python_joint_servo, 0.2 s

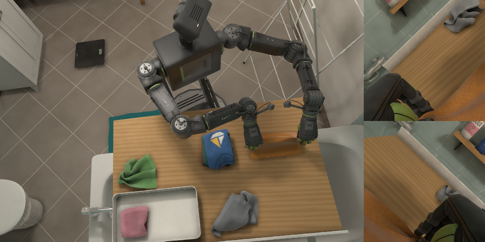R joints 89 -2 -87 83 46 -96 93, 526 98 938, 9 -2 -100, 98 -20 10, 1, tips 14 35 125, 22 51 126, 2 50 126, -13 46 122, -28 49 109. L joints 69 54 -57 85 80 -62 -5, 594 290 938, 8 -5 -100, -86 50 -9, 2, tips 15 -35 125, 21 -52 126, 5 -52 127, -13 -47 121, -28 -49 109. Torso joints 359. Base. Camera 805 -252 2248, -38 6 -92, 41 90 -11
right.servo_j([1.548, -0.042, -1.521, 1.448, 0.799, -1.680, 1.627])
right.gripper.move(0.001)
right.move_thumb(0.014, 0.035, 0.125)
right.move_index(0.022, 0.051, 0.126)
right.move_middle(0.002, 0.050, 0.126)
right.move_ring(-0.013, 0.046, 0.122)
right.move_little(-0.028, 0.049, 0.109)
left.servo_j([1.207, 0.951, -0.994, 1.489, 1.393, -1.087, -0.085])
left.gripper.move(0.002)
left.move_thumb(0.015, -0.035, 0.125)
left.move_index(0.021, -0.052, 0.126)
left.move_middle(0.005, -0.052, 0.127)
left.move_ring(-0.013, -0.047, 0.121)
left.move_little(-0.028, -0.049, 0.109)
torso.move(0.359)
base.move(0.000, 0.000, 0.000)

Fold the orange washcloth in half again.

right.servo_j([1.577, -0.037, -1.509, 1.443, 0.789, -1.687, 1.606])
right.gripper.move(0.000)
right.move_thumb(0.020, 0.076, 0.103)
right.move_index(0.019, 0.028, 0.114)
right.move_middle(0.005, 0.038, 0.119)
right.move_ring(-0.013, 0.047, 0.122)
right.move_little(-0.027, 0.049, 0.109)
left.servo_j([1.235, 0.929, -0.977, 1.463, 1.398, -1.096, -0.093])
left.gripper.move(0.000)
left.move_thumb(0.021, -0.077, 0.102)
left.move_index(0.019, -0.029, 0.115)
left.move_middle(0.005, -0.037, 0.119)
